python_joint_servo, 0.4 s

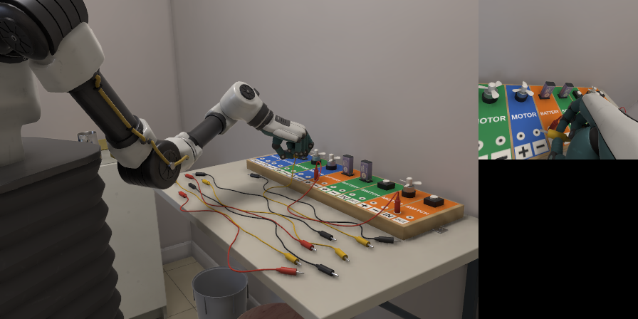R joints 31 0 73 -41 -77 76, 596 -338 947, 26 -9 -96, 30 -94 17, 1, tips 18 35 106, 18 57 108, 7 45 66, -10 42 58, -21 41 53. Torso joints 412. Base. Camera -406 -729 1261, 84 47 -28, 48 -88 -5
arm.servo_j([0.541, -0.008, 1.276, -0.721, -1.351, 1.318])
arm.gripper.move(0.001)
arm.move_thumb(0.018, 0.035, 0.106)
arm.move_index(0.018, 0.057, 0.108)
arm.move_middle(0.007, 0.045, 0.066)
arm.move_ring(-0.010, 0.042, 0.058)
arm.move_little(-0.021, 0.041, 0.053)
torso.move(0.412)
base.move(0.000, 0.000, 0.000)

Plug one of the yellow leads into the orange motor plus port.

arm.servo_j([0.542, -0.016, 1.273, -0.731, -1.352, 1.319])
arm.gripper.move(0.000)
arm.move_thumb(0.018, 0.037, 0.104)
arm.move_index(0.019, 0.054, 0.106)
arm.move_middle(0.007, 0.044, 0.066)
arm.move_little(-0.021, 0.040, 0.053)
base.move(-0.004, -0.025, -0.146)
